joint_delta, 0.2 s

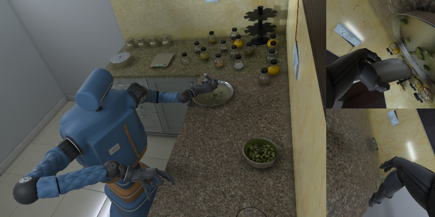R joints 136 44 -125 126 -138 35 -136, 556 -109 1011, 58 -6 -81, 42 87 24, 96, tips 17 -10 123, 29 104 124, 6 104 125, -13 40 66. L joints -23 38 36 136 -32 -76 -18, 309 662 978, -25 97 -3, -97 -25 -8, 58, tips 16 -6 124, 27 -83 125, 6 -78 124, -14 -43 56. Torso joints 269. Camera 1104 -411 1900, -61 49 -62, 74 63 -23

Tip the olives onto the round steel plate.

Rt500500500i500500500m500500500r500500500 L499505475503451497496485t503467497i498521497m500516495r500501501
